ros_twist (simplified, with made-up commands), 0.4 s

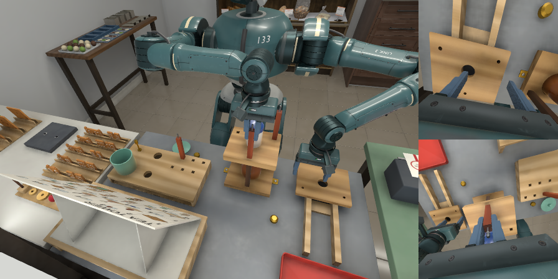R 393 84 992, 0 0 -100, -1 -100 0, 15. L 328 287 794, 0 0 -100, -2 -100 0, 87. Base. Camera 851 144 1418, -66 -28 -69, -32 94 -7

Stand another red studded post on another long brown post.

right_twist: {linear: {x: 0.000, y: 0.000, z: 0.000}, angular: {x: 0.00, y: 0.00, z: 0.00}}
right_gripper: {position: 0.026}
left_twist: {linear: {x: 0.000, y: 0.000, z: 0.000}, angular: {x: 0.00, y: 0.00, z: 0.00}}
left_gripper: {position: 0.087}
cmd_vel: {linear: {x: 0.000, y: 0.000}, angular: {z: 0.000}}
